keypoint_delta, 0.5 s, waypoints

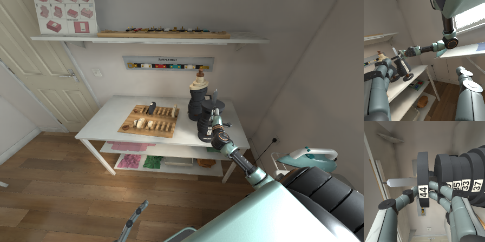R 203 474 596, 8 1 100, 0 100 -1, 17, tips 0 -19 146, 12 16 146, -12 16 146. L -79 475 39, 82 -5 56, 54 40 -75, 126, tips 0 75 145, 12 -74 147, -12 -74 147. Base. Head -26 43. Camera 784, 0 68 73, 100 0 0

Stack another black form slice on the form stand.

R498515478501491500501510500t500496500i500505500m500505500 L500500500 B500500500
